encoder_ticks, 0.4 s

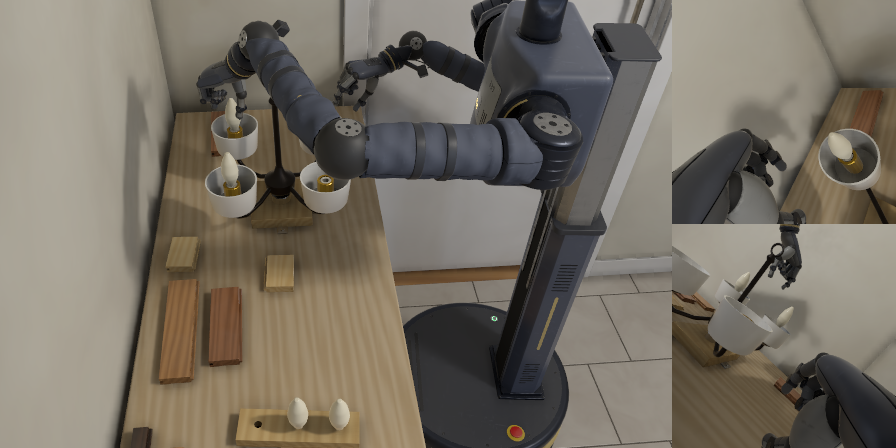R joints -29 24 35 131 79 -55 -41, 393 -324 963, 47 24 -85, 76 38 53, 32, tips 15 14 124, 15 79 126, 6 44 74, -10 40 66, -21 39 60. L joints 96 13 -86 75 71 -64 39, 644 -53 1124, 3 -4 -100, -88 47 -5, 31, tips 15 -15 124, 15 -78 125, 6 -43 75, -10 -40 66, -22 -39 60. Torso joints 740. Base. Camera 390 1093 1894, 2 -72 -69, -100 -2 0
1717,2316,2447,3534,2943,1423,1585,32,15,14,124,15,79,126,6,44,74,-10,40,66,-21,39,60,3143,2198,1067,2907,2861,1321,2495,31,15,-15,124,15,-78,125,6,-43,75,-10,-40,66,-22,-39,60,740,0,0,2048

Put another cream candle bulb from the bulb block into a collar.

1717,2315,2446,3534,2942,1424,1583,32,15,14,124,15,79,125,6,44,75,-10,40,66,-21,40,60,3141,2372,1063,3093,2767,1264,2697,31,15,-15,124,15,-78,125,6,-44,74,-10,-40,66,-22,-39,60,741,0,0,2048
